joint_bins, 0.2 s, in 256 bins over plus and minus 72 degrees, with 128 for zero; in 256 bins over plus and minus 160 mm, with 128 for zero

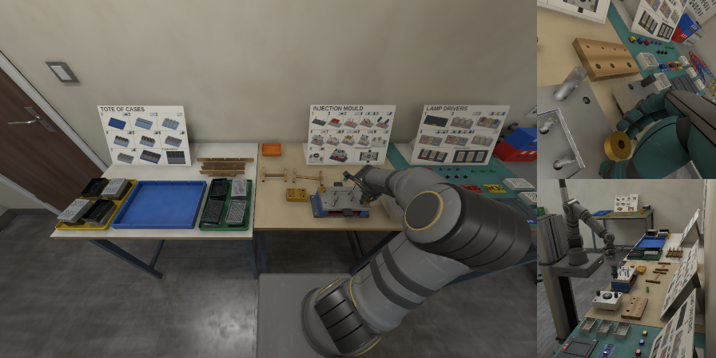R joints -118 -18 -138 120 -68 39 96, 428 -228 96, -1 0 -100, 39 -92 0, 34, tips 13 16 104, 20 63 105, 6 63 105. Torso joints 554. Base. Head 0 48. Camera 18 159 675, 67 0 -74, 0 -100 0

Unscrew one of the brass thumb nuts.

128 106 142 108 130 172 161 109 128 128 128 128 128 128 128 128 128 128 128 128 128 128 128
